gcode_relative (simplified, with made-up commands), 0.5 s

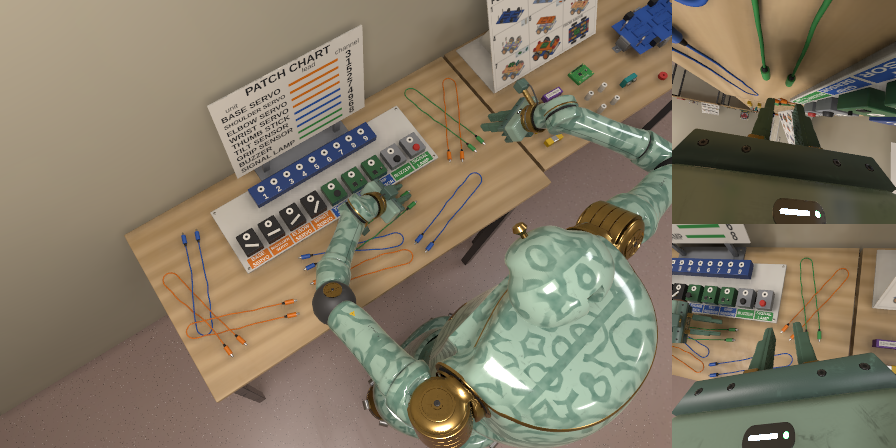R 419 -399 221, 63 11 -77, 16 -99 -1, 26. L 473 -165 55, -7 -82 -57, 100 -9 0, 26. Base. Camera 169 398 1412, 25 -25 -93, -69 -72 1

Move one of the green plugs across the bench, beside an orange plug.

T2 G91 G1 X1.9 Y-5.8 Z-14.5 A0.0 B0.0 C1.0 S26.3
